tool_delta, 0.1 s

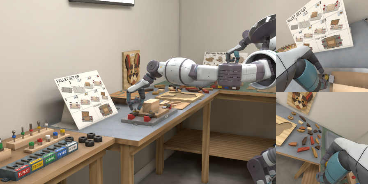R 739 332 2927, 0 100 0, -75 1 66, 14, tips 22 34 153, 23 82 155, 8 55 93. L -19 478 2102, 0 100 0, 99 0 12, 9, tips 21 -37 153, 24 -79 155, 9 -54 93. Base. Camera 555, 0 18 98, 100 1 0

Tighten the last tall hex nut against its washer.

R500500500500500500501t500500500i500500500m500500499 L500500503500500500499t500500500i500500500m500500499 B500500500
